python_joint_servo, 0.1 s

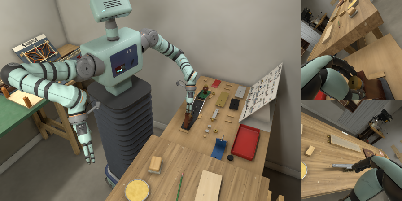R joints 30 114 -28 118 -122 73 -137, 397 -466 420, 0 0 -100, 87 -50 0, 81, tips 13 -10 103, 18 89 104, 3 90 105. L joints 7 51 -25 119 74 -71 11, 355 216 141, -2 0 -100, -67 74 1, 30, tips 13 -18 105, 20 -60 105, 5 -60 105. Torso joints 432. Base. Camera 946 -677 1081, -55 54 -63, 72 69 -5
right.servo_j([0.523, 1.983, -0.483, 2.054, -2.121, 1.277, -2.383])
right.gripper.move(0.081)
right.move_thumb(0.013, -0.010, 0.103)
right.move_index(0.018, 0.089, 0.104)
right.move_middle(0.003, 0.090, 0.105)
left.servo_j([0.116, 0.882, -0.438, 2.080, 1.288, -1.239, 0.186])
left.gripper.move(0.030)
left.move_thumb(0.013, -0.018, 0.105)
left.move_index(0.020, -0.060, 0.105)
left.move_middle(0.005, -0.060, 0.105)
torso.move(0.432)
base.move(0.000, 0.000, 0.000)

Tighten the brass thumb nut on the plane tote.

right.servo_j([0.522, 1.983, -0.484, 2.054, -2.123, 1.276, -2.382])
left.servo_j([0.016, 0.710, -0.390, 2.197, 0.882, -1.447, 0.767])
left.move_thumb(0.013, -0.017, 0.105)
